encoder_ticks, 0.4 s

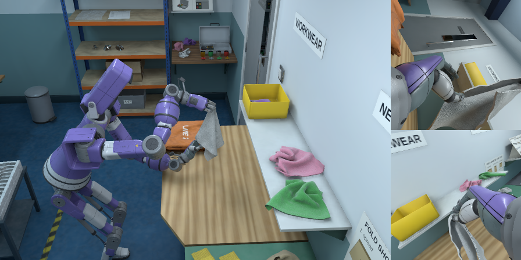R joints 119 10 -58 88 21 -97 119, 663 20 1283, 71 44 -55, 61 -78 15, 0, tips 13 40 125, 22 50 126, 6 53 127, -13 47 122. L joints 48 -2 -26 70 56 54 47, 633 91 1005, 73 -32 60, -33 -94 -10, 44, tips 15 -17 124, 21 -75 126, 4 -76 125, -13 -76 122. Torso joints 418. Base. Camera 504 -1472 2141, 4 83 -56, 100 -4 1
3404,2163,1389,3044,2283,942,3404,0,13,40,125,22,50,126,6,53,127,-13,47,122,2591,2028,1757,2846,2680,2667,2586,44,15,-17,124,21,-75,126,4,-76,125,-13,-76,122,418,0,0,2048

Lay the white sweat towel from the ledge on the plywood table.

3403,2163,1388,3044,2282,942,3405,0,21,83,100,18,25,111,5,38,118,-13,48,121,2626,2042,1744,2842,2725,2659,2561,25,16,-32,122,21,-64,124,4,-70,124,-13,-72,122,419,0,0,2048
